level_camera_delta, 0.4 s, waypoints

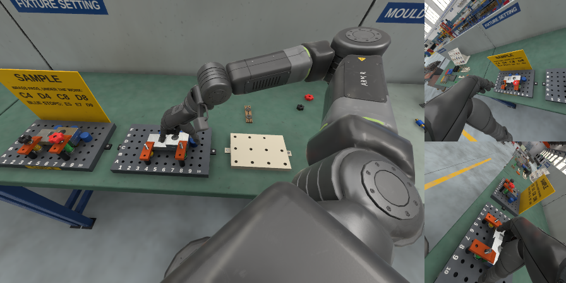R -100 415 328, 0 100 0, -100 0 7, 70, tips 15 -12 123, 16 102 125, 6 44 75, -10 41 65, -22 39 59. L -396 112 160, 0 100 0, 62 0 -79, 96, tips 15 12 123, 21 -106 124, 4 -106 125, -13 -107 122, -28 -104 102. Base. Head -38 51. Camera 542, 1 79 62, 100 -1 0

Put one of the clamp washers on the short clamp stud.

R525484521499499500473t500523492i499486496m500500500r500500500l500500500 L501500500500500500500 B500500500 E500500
